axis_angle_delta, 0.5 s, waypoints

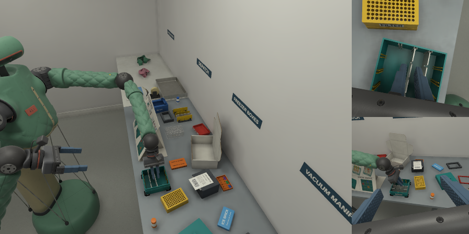R 667 -470 456, 77 47 -43, 57 -81 13, 110. L 890 -229 73, 14 -39 -91, -94 -35 1, 16. Base. Camera 1062 -986 1042, -6 81 -59, 100 7 0

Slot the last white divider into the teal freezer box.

right position: 0.0 0.0 0.0; rotation: -0.53 -0.84 -0.04 0.1
left position: 4.9 6.0 9.0; rotation: 0.06 0.11 0.99 10.6
base: 0.0 0.0 0.0
